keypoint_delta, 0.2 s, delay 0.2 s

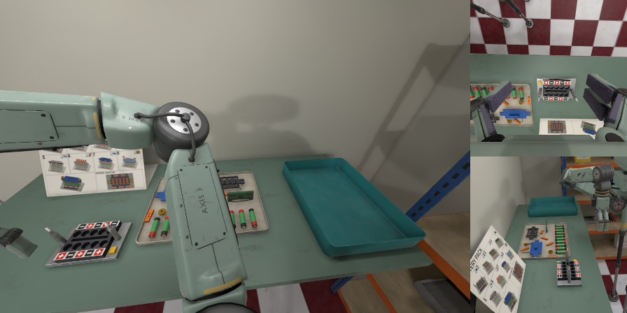R -416 295 120, 0 100 0, -99 0 -12, 120. Base. Camera 560, 0 58 81, 100 0 0

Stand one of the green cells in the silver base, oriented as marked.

R534531526457499516537498525 B500500500
